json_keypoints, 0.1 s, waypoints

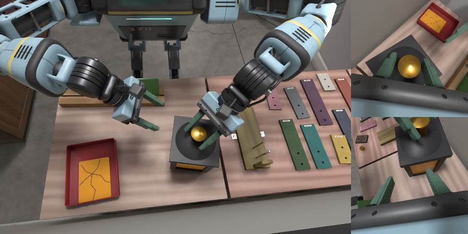R 528 3 964, 13 68 -72, 98 -18 1, 69. L 601 111 969, 36 -56 -74, -84 -54 0, 54. Base. Camera 765 15 1474, -41 8 -91, 7 100 5
{"right": {"points": [512.2, -79.2, 1049.9, 484.0, 10.9, 963.4, 571.9, -5.4, 964.0]}, "left": {"points": [557.5, 179.1, 1057.8, 569.9, 91.4, 968.8, 632.2, 131.6, 968.7]}, "base": [0.0, 0.0, 0.000]}

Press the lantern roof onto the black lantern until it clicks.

{"right": {"points": [512.4, -79.2, 1049.5, 484.1, 10.8, 962.9, 572.0, -5.4, 963.5]}, "left": {"points": [557.9, 179.2, 1058.3, 569.1, 91.1, 969.3, 632.3, 131.7, 968.7]}, "base": [-0.1, 0.0, 0.000]}
